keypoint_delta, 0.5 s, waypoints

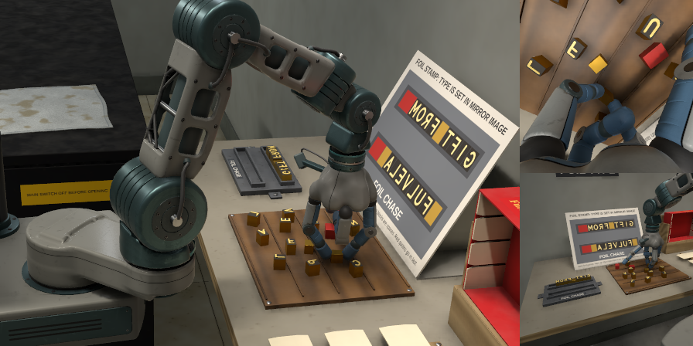R 166 735 1284, 0 100 0, 100 0 2, 16, tips 0 -18 158, 125 0 137, 0 17 158, 24 0 98. Base. Camera 758, 2 42 91, 100 -5 0

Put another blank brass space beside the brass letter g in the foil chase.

R496471508516500500486500499t500505497i501500499m500493496r500500500
